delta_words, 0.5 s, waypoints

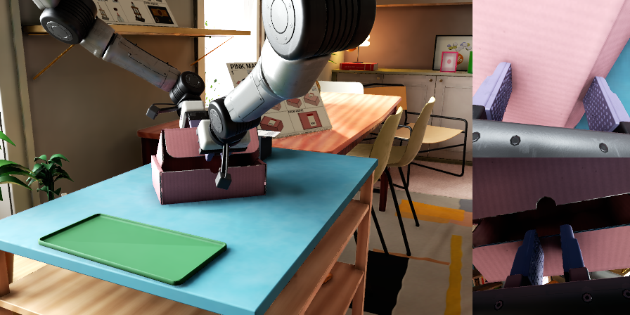R -43 225 952, -23 57 79, -96 0 -28, 22. L -93 247 1088, 20 71 -67, -20 70 68, 80. Base. Camera 341, 0 25 97, 100 0 0

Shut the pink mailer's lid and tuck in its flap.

R left 3 down 26 away 12 tipaway 0 L down 3 near 2 tipaway 7 tipleft 2 close 1
